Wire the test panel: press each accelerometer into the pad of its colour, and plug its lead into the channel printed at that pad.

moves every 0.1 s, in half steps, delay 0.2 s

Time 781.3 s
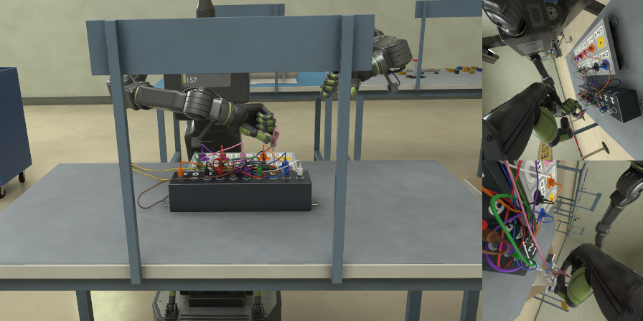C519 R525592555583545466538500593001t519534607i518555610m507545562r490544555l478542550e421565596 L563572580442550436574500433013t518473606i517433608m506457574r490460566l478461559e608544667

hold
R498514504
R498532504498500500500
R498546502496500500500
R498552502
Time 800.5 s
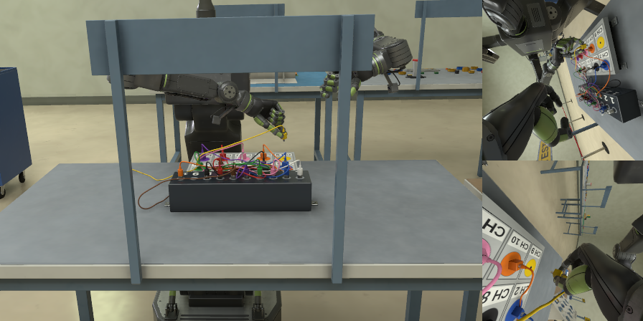C519 R534606622569564465545500589002t518535624i516559625m507545562r490542556l478542551e423552595 L563572580442550436574500433013t518473606i517433608m506457574r490460566l478461559e608544666

Rt499512496i501488496
R498502502
R498514500
R498526500
R498534500e502538504
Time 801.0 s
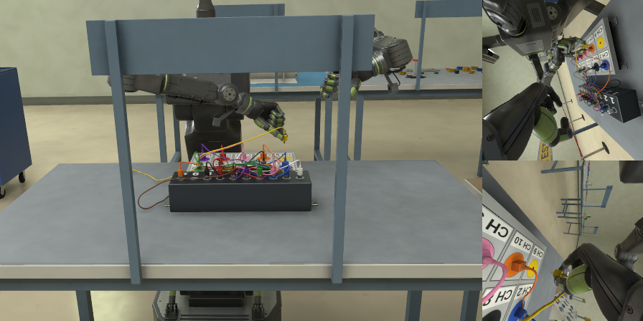C519 R534607622569564465545500589003t516535625i516560625m507545562r490543556l478542551e423554595 L564572580442550436574500433013t518473606i517433608m506457574r490460566l478461559e608544666

R498538500e500536504
R498532502e504526504
R498522504e504514502
R498512502e506510502
R498510502e506510502
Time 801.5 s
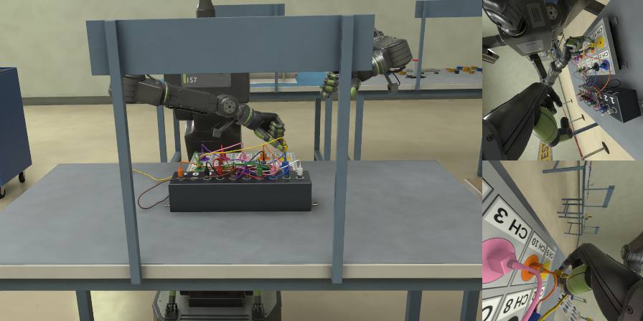C519 R534617621569564465545500589002t516535624i516560626m507545562r490543556l478542551e423562596 L563572580442550436574500433013t518473606i517433608m506457574r490460566l478461559e608544666

R498508502e504504500
R498508504e506502500
Re506500500
Re504500500
Rt501515495i502485495e504502500
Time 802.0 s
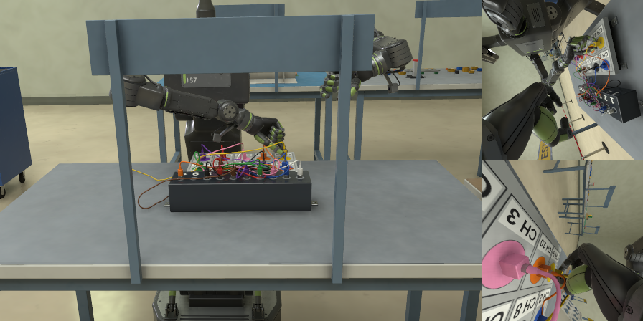C519 R534620621569564465545500589002t515535624i516560626m507545562r490543556l478542551e423564596 L563572580442550436574500433013t518473606i517433608m506457574r490460566l478461559e608544666

Rt502516495i503484495e504500500
Rt501512496i502488496e504500500
Re502500500
hold
R498502502
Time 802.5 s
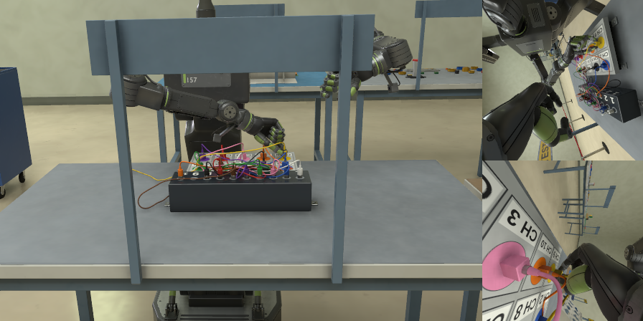C519 R534620621568564465545500589002t516535624i516560626m507545562r490543556l478542551e423564596 L563572580442550436574500433013t518473606i517433608m506457574r490460566l478461559e608544666

R498506502e500512502
R498506500e502518504
R498506500t501514496i502486496e498518504
Rt501516495i503483494e500510502
Rt501518494i503481493
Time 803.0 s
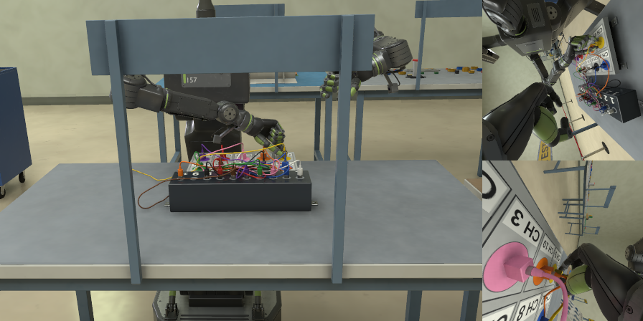C519 R534621621568564465545500589002t515535624i516560626m507545562r490543556l478542551e423565597 L563572580442550436574500433013t518473606i517433608m506457574r490460566l478461559e608544666

Rt502521492i504479491
Rt502523491i504476490
Ri504477490r500500501
R498500502500500500500t501514495i501486494m500499504r500499502l501499502
R498496502t501500499i495498498m500499508r500498506l501498505
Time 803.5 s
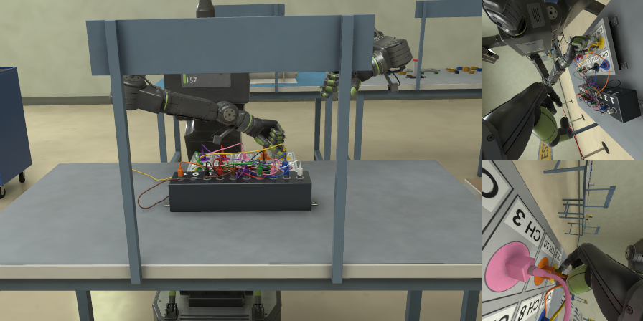C519 R534621621569564465545500589002t516535624i517559626m507545562r490543556l478542551e423566597 L563572580442550436574500433013t518473606i517433608m506457574r490460566l478461559e608544666

Rt501492500i494507500m500501508l501497506
R500494502t502492500i497508500m500499508r500499504l500499506
R500488502t501493500i497508500m500500502
R498482504i499503500m499500502r500500502l500500502
R498480502t500499500m499500501l500500501
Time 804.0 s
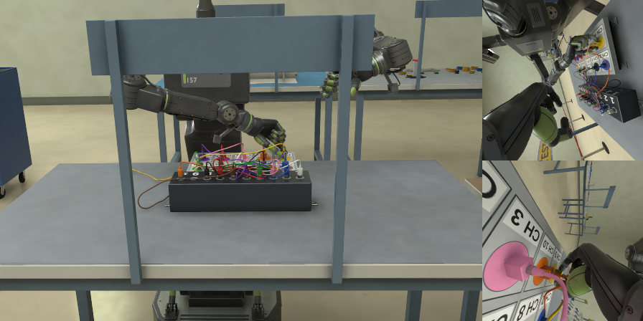C519 R534621621568564465545500589010t515530624i516564625m507545571r490541562l479539557e423566597 L563572580442550436574500433013t518473606i517433608m506457574r490460566l478461559e608544666

R500482502t500501500i500499500r500500502
Rr500500502
R498496504i500499500m500500501
hold
Rr500499501
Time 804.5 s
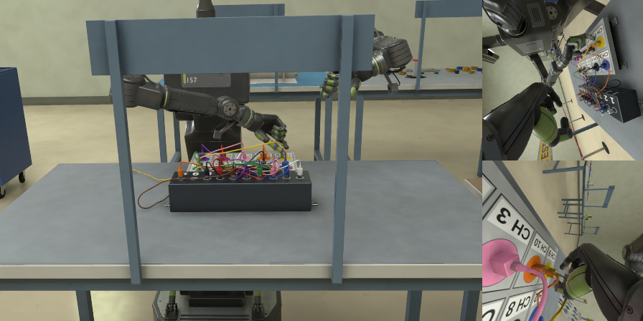C519 R534617621568564465545500589014t515527624i515567625m506544574r490541564l478539559e422564596 L563572580442550436574500433013t518473606i517433608m506457574r490460566l478461559e608544666

Rt500504500i500495500
hold
R498500502i500495500
Rt499503500i500494500
R498502502t500503500i501495500
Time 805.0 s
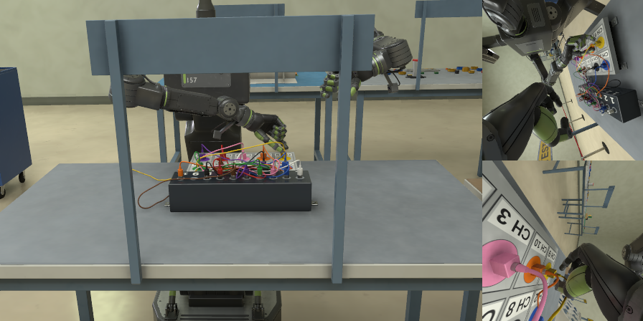C519 R534617621569564465545500589009t516530624i515564626m506544574r490540566l478539559e422564596 L563572580442550436574500433013t518473606i517433608m506457574r490460566l478461559e608544666

Rt500503500i501494500
R498502504t500504500i501494500
R498502504t500504500i501494500
R498504502
R498506500i500499499
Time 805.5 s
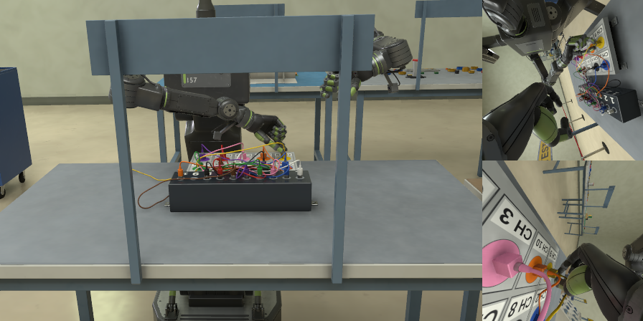C519 R534618621569564465545500589001t515534624i516556626m506544574r490540566l478539559e422565596 L563572580442550436574500433013t518473606i517433608m506457574r490460566l478461559e608544666

R498510498t500507498i501489497m500500499
R496514498t501515495i503481493m500500497r500500497l501500498
R496518498t503523491i505473488
R496522496i505474488m500500497r500500497l501501497
R494524494m500500497r500500497
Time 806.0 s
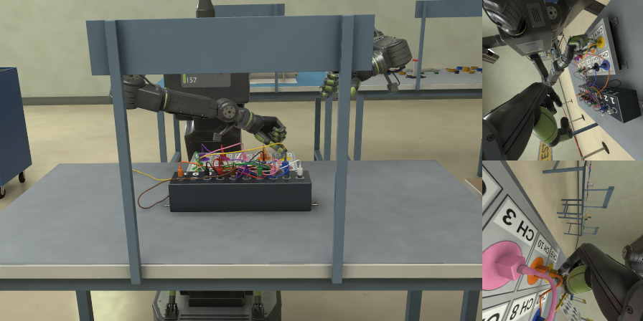C519 R534619622569563465545499589000t514537624i516555626m506544574r490540566l478539559e422566597 L563572580442550436574500433013t518473606i517433608m506457574r490460566l478461559e608544666

R494524494m500500497l500500498
Rm500500497r500500497l500500498
hold
Rm500500497r500500497l500501498
R496518494i505475489
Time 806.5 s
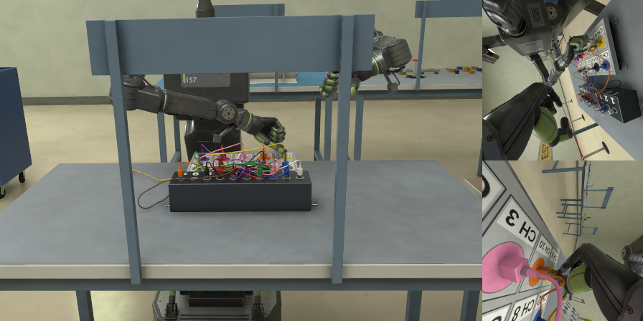C519 R534619622570562466545499589000t513537624i516553626m506544568r491540560l479540555e422567597 L563572580442550435574500433013t518473606i517433608m506457574r490460566l478461559e608544666

R496508494t504513495i503486494m500500501r500500501l501500501
R496500494t502499499i500502498m500500506l500500503
R496498494t502491501i499510499m500499508r500500506l500499504
R492496499t500490501i498511499m500500506l500499502
R481486507498500500500t500491501i498510499m500500502l500500502
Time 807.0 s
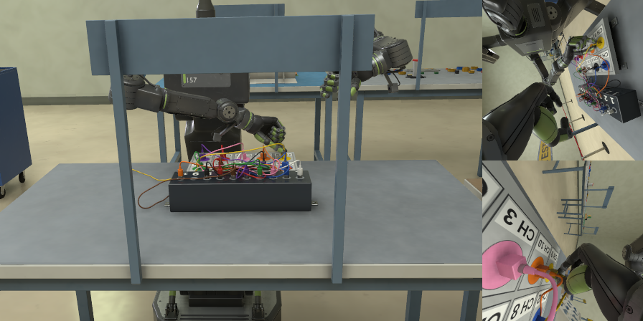C519 R534619621569564466545499589000t515537623i516556626m506544570r491540560l479540555e422566597 L564572580442550436574500433013t518473606i517433608m506457574r490460566l478461559e608544666

R469470518t500497500i499507499m500500501r499500502l500500502
R456454523i500501500e460492499
R450444526i500499501r500500502e458482499
R456440525i500498501e464478499
R466446520l500499501e474472498
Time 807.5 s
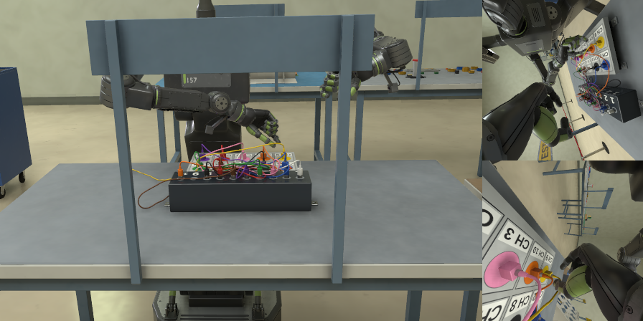C519 R527612624569563465545500589011t515529624i515567625m506543574r490540565l478540559e415566597 L563572580442550436574500433013t518473606i517433608m506457574r490460566l478461559e608544666

R477458512e482472497
R485472509e490480497
R494484506
Rl501500500
hold
